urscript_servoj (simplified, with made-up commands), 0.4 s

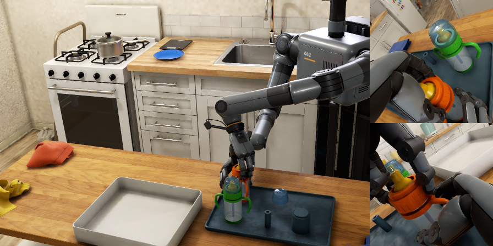R joints 16 7 -36 88 14 -25 75, 615 95 63, 16 90 -41, 98 -18 1, 52, tips 17 12 124, 27 80 125, 6 81 125, -15 77 121. L joints 91 31 -93 62 -106 98 -52, 618 101 125, 1 0 -100, -18 -98 0, 52, tips 16 -12 123, 27 -80 125, 6 -80 124, -13 -40 63. Torso joints 689. Base. Camera 1520 1248 1021, -47 -77 -43, -84 54 -7
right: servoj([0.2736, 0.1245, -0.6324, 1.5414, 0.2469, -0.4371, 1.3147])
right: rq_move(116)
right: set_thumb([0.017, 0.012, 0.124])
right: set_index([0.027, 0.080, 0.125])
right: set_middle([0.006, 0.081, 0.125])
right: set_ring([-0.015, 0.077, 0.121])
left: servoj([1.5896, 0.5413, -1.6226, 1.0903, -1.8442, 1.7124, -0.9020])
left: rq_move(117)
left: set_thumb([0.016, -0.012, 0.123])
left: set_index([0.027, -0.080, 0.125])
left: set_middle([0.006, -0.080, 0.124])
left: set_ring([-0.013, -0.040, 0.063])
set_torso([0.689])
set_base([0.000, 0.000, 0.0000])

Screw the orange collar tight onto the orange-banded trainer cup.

right: servoj([0.2733, 0.1261, -0.6330, 1.5420, 0.2489, -0.4353, 1.3141])
right: rq_move(156)
right: set_thumb([0.019, 0.045, 0.116])
right: set_index([0.027, 0.061, 0.122])
right: set_middle([0.006, 0.071, 0.123])
right: set_ring([-0.016, 0.073, 0.121])
left: servoj([1.6185, 0.8314, -1.6705, 1.5276, -2.0306, 1.2591, -1.4346])
left: rq_move(157)
left: set_thumb([0.017, -0.028, 0.122])
left: set_index([0.026, -0.073, 0.124])
left: set_middle([0.006, -0.073, 0.123])
left: set_ring([-0.013, -0.040, 0.059])
set_base([0.000, 0.000, 0.0005])
